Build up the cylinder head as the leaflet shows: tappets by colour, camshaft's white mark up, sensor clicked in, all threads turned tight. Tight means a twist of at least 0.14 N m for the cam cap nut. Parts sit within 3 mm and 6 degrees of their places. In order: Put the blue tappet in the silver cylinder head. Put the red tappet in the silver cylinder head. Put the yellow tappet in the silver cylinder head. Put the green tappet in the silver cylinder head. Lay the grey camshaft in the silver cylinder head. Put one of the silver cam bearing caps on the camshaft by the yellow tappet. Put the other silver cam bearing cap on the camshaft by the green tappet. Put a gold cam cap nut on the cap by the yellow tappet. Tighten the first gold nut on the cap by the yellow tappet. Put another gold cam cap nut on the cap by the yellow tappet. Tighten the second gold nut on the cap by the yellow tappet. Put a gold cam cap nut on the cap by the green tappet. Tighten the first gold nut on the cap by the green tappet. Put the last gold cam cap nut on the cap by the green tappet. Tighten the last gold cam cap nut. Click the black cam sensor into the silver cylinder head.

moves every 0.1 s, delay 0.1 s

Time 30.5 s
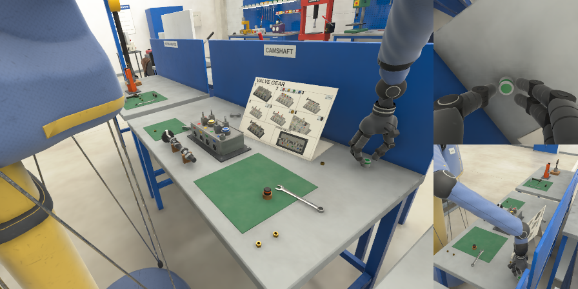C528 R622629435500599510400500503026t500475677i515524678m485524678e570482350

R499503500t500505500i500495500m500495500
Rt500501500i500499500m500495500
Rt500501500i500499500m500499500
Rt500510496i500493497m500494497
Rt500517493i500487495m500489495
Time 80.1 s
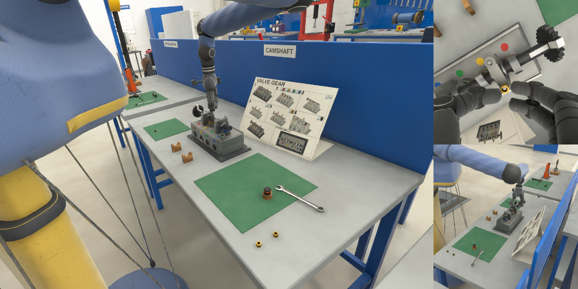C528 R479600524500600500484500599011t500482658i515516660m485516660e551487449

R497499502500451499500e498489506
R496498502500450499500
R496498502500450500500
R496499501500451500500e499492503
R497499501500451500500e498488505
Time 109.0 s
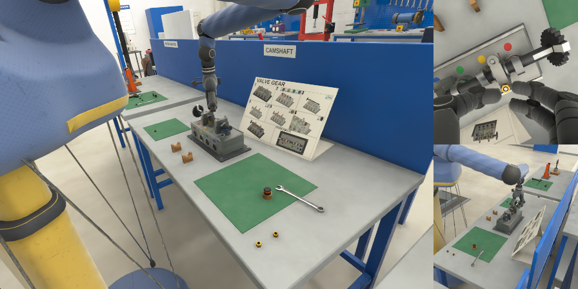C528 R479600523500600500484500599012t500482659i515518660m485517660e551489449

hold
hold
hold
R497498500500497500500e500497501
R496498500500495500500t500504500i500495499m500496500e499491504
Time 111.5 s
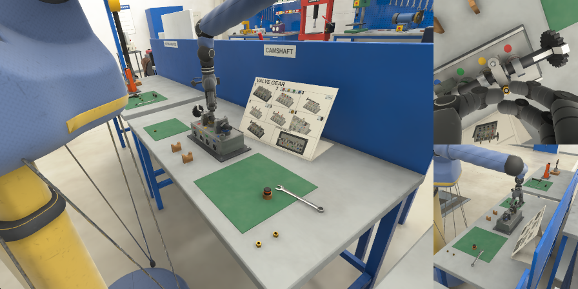C528 R478600523499600500499500600000t500486659i515513661m485498654e550477452

R499500501500513499500
R500500501500513500500
R500500500500513500500e501503498
R500500500500513500500
R500500501500513500500
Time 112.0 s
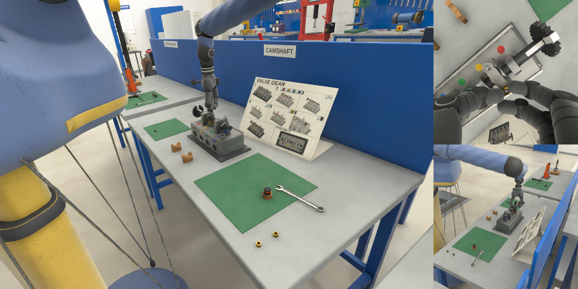C528 R478600522500600500519500598000t500486660i515512662m485498655e550478452

R501500501500512500500
R501500501500508499500
hold
hold
Rt500516489i500483490m500496497
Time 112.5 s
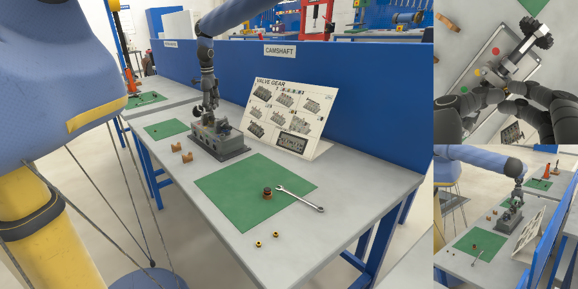C528 R478600522500600500534500594000t500487659i515511662m485498655e550480452

Rt500506497i500494497m500498499
Rt500499500i500501500m500501500
Rt500498500i500503500m500502500
R501500500t500497500i500504500m500504500
Rt500496500i500505500m500505501
Rt500494500i500505499m500513503
Ri500503499m500513504
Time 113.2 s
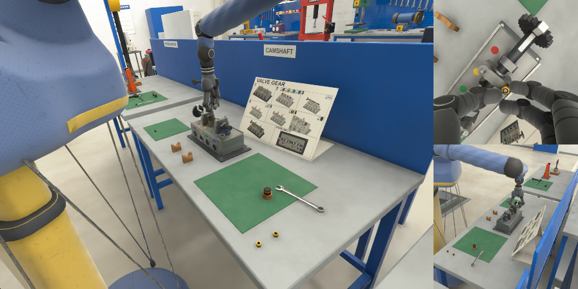C528 R478600523500600500534500594003t500483659i515515662m485502655e550480451

Rt500500499i500501499m500511504
hold
R499499500500498500500t500503500
R500499501500483500500m500502501e500494501
R500499502500466500500
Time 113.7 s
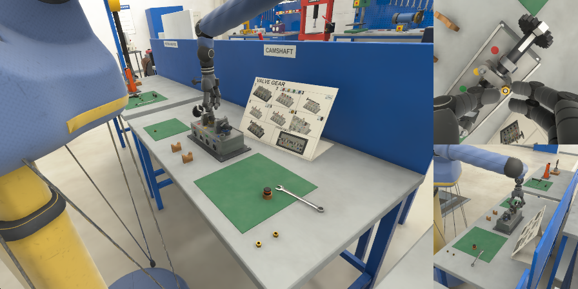C528 R478600523500600500533500594013t500481658i515517660m485515660e550480451

R499498502500457500500
R498499502500459500500
R498498501500474500500e499494502
hold
hold
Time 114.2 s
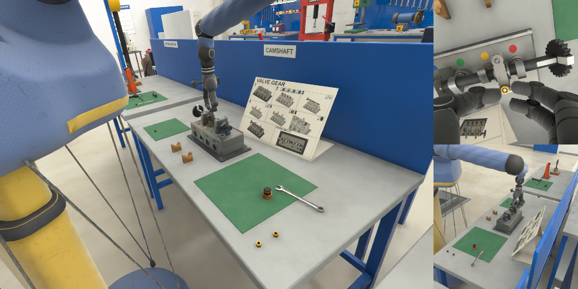C528 R478600524500600500473500596012t500482659i515517660m485516660e550475453

hold
R499499500500504500500
R498499500500507500500t500504500i500495500m500496500
R498499499500506500500t500505500m500495500
Rt500500499i500495500m500495500
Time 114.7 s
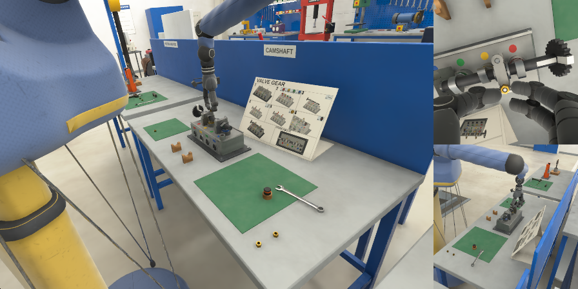C528 R478600524500600500477500597011t500483659i515516660m485516660e550475453

Rt500499499i500495500m500495500
Ri500499500m500495500
Rt500504498i500497498m500498498
Rt500509495i500494495m500496496
Rt500511494i500493495m500495496
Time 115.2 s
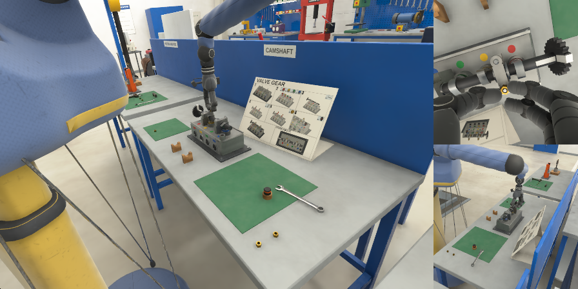C528 R478600523500600500479500598004t500483659i515512660m485508659e550476453

Rt500511494i500491495m500495497
R499498500500505499500t500512493i500489494m500495498
R499498500500510499500t500514491i500486492m500496497
R499499501500513500500t500516490i500485491m500496498
R499499501500513500500t500517488i500483489m500496497
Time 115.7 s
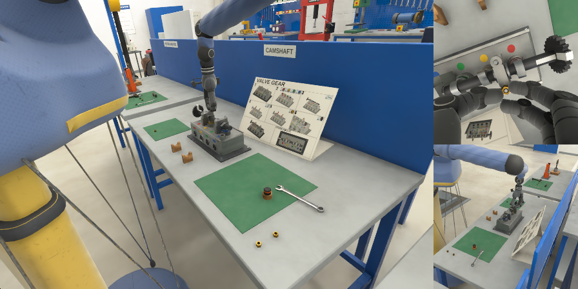C528 R478600523500600500488500599000t500485659i515513661m485501654e550477453

R499499501501513500500t500519487i500482489m500495498
R500499501501512500500m500496498
R500499501500508500500t500521486i500479488m500494497
Rm500494497e500499500
hold
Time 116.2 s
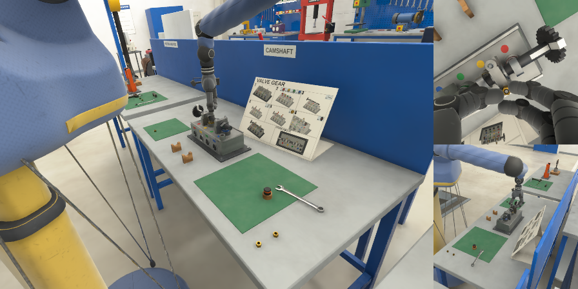C528 R478600523500600500505500600000t500486659i515513661m485499654e550478452

hold
Rt500516490i500484491m500496498
Rt500506497i500494497m500499499
Rt500499500i500501500m500501500
Rt500498500i500502500m500502500
R500499501t500497500i500504500m500504500
Rt500496500i500505500m500505500
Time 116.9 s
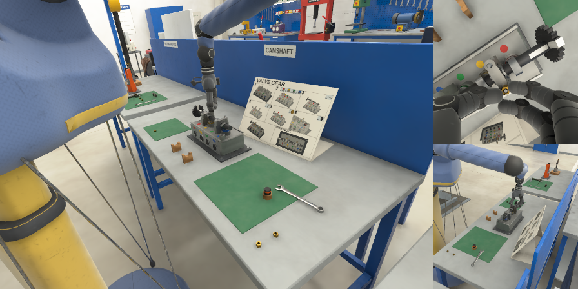C528 R478600523500600500506500600000t500484659i515513661m485499655e550477452

Ri500503500m500512503
Ri500501499m500512504
Rt500501499m500510504
Rt500502500
R499498499t500499500i500503500m500506502
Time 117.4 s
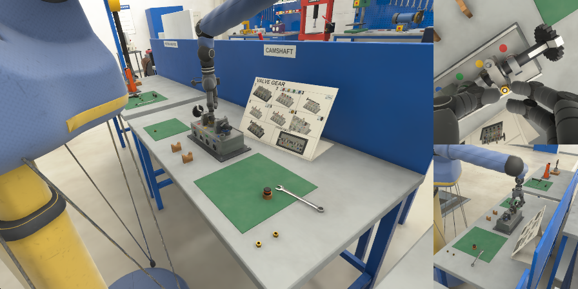C528 R478600523500600500506500600012t500480659i515517660m485513658e550477452

R499492500m500505501e499487503
R497484500
R491477503500496500500e496474508
R483477505500491500500e493477512
R466480514500482499500e482482527
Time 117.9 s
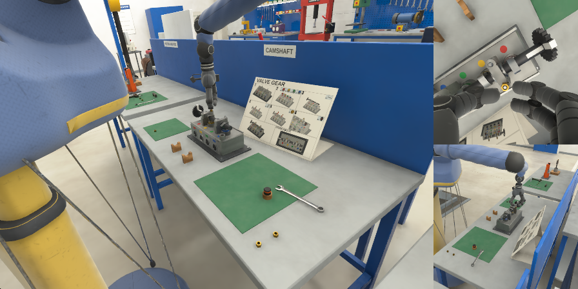C528 R477595523500600500504500600017t500480659i515519660m485519660e549470454

R450489520499474500500e471493539
R438498525499465500500e460496549
R433505527500457500500e453501551
R431512527500452500500e449502551
R433519526500449500500e446507548
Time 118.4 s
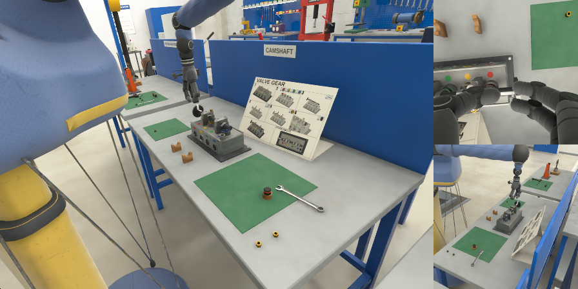C528 R451591534500600499453500588017t500480659i515519660m485519660e531464475

R434521526501447500500
R436525524501448500500
R437525524501450500500
R441526523500454500500
R441527523500457501500
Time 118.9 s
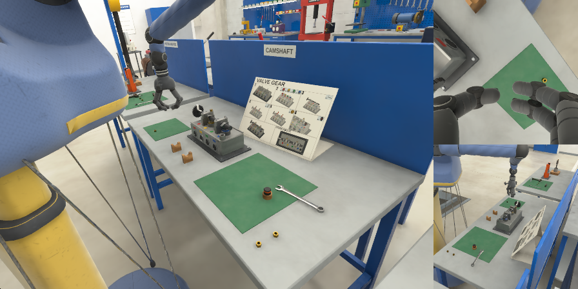C528 R417603547501600499401501513017t500479659i515520660m485519660e499468498

R442529523501460501500
R450531519501467500500
R461533515501476500500
R478528509501485500500e470517507
R492521503502493501500e488511502
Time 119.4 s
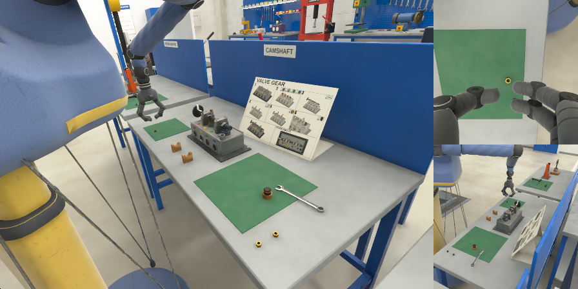C528 R388621558500600499415500448017t500479659i515520660m485519660e465479511

R501511500e499508500
hold
hold
hold
hold
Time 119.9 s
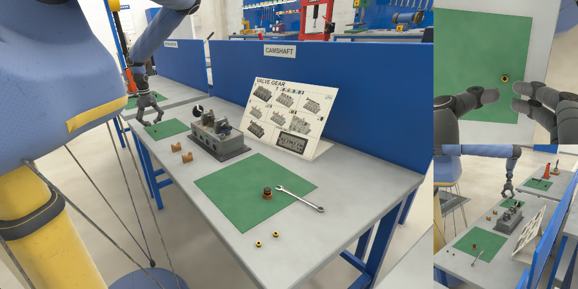C528 R387626558500600500417500444017t500479659i515520660m485519660e465480511

hold
R500499499
hold
hold
R500499499
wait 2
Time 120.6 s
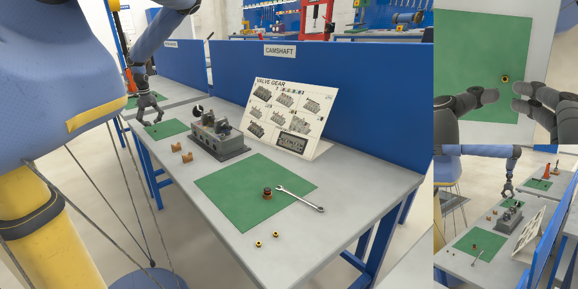C528 R387626558500600500417500445017t500479659i515520660m485519660e465480510

R500500499500495499500
R500502498500489499500
R500506496500480500500e505514497
R500510495500474500500e511529494
R501516495500476500500e508535494
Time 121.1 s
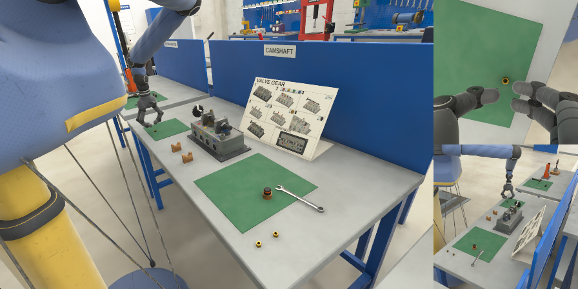C528 R388628557500600500430500428017t500479659i515520660m485519660e466481510

R500520497500482500500t500506500i500495500m500496500e504531494
R499517498500490500500m500495500e500521496
R499512499t500506500i500495500m500495500e498512498
R499505499i500495499m500495500e498508499
Ri500499499m500495500e499507499
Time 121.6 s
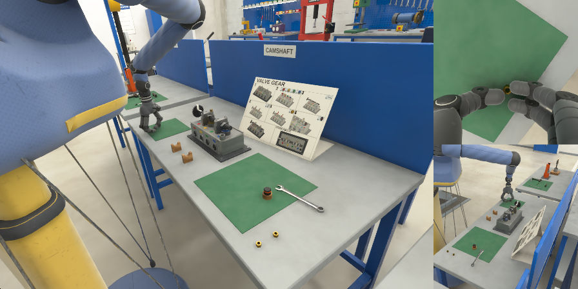C528 R388635557500600500448500414005t500487656i515516661m485514660e468493508

R499503499t500500502m500495500
Rt500500503m500495500
Rt500500503
Rt500500503
Rt500491503i500501500m500509500
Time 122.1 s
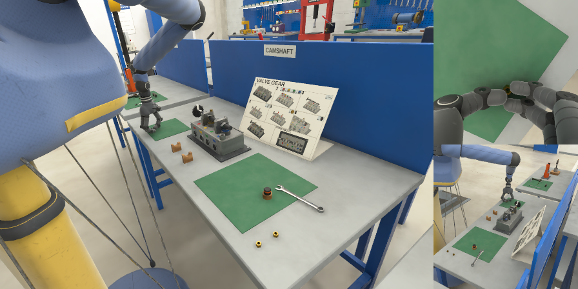C528 R388636557500600500448500414000t500491656i515516660m485507660e468494508

Rt500485504i500504500m500512500
Rt500483505
Rt500485505
Rt500488505
Rt500491506
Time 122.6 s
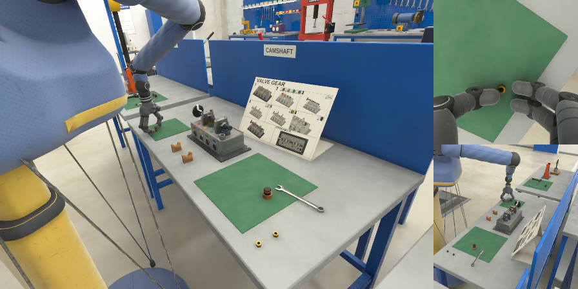C528 R388635556500600500448500414018t500479655i515519660m485519660e468494508

hold
Rt500494507
Rt500503501
Rt500505500
Rt500506499
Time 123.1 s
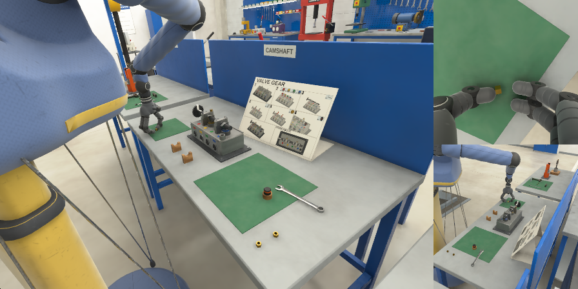C528 R388636556500600500448500415023t500473661i515519660m485519660e468495508

Rt500505499
Rt500504499
Rt500503499
Rt500501499
Rt500499499
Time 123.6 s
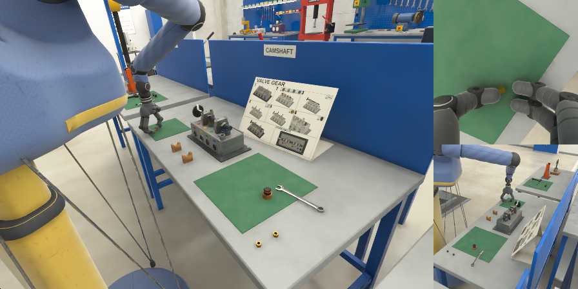C528 R388636556500600500448500415016t500480659i515519660m485519660e468495508

Rt500499500
Rt500499500
hold
hold
R498499498500501500500
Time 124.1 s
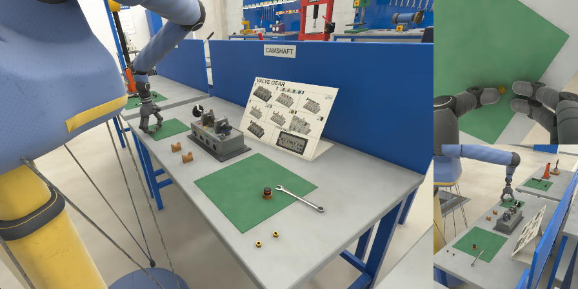C528 R388636556500600500448500415017t500479659i515519660m485519660e468495508

R497499498500503500500t500503500i500496500m500497500
R498499498t500505500i500495500m500495500
R499499499t500505500i500495500m500495500
Rt500504500i500495500m500495500
Rt500503500i500495500m500495500
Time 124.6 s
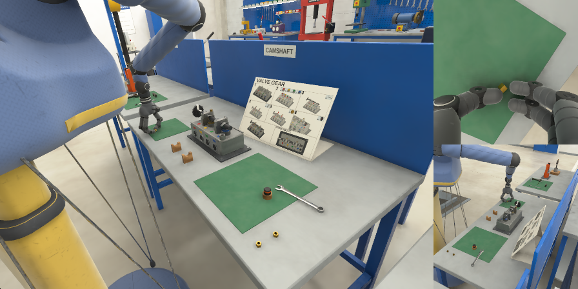C528 R387636556500600500446500416007t500484659i515514660m485514660e468495508

Rt500503500i500495500m500495500
Rt500504500i500495500m500495500
Rt500500499i500499499m500500499
Rt500501498i500498498m500500499
Rt500502498m500500499
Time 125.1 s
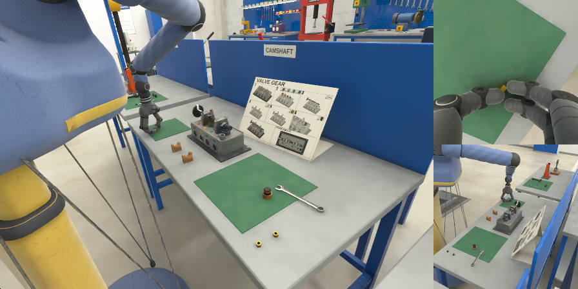C528 R387636556500600500446500416001t500486659i515511661m485509660e468495508

Ri500497499m500498500
Rt500503499
hold
Ri500497499
hold
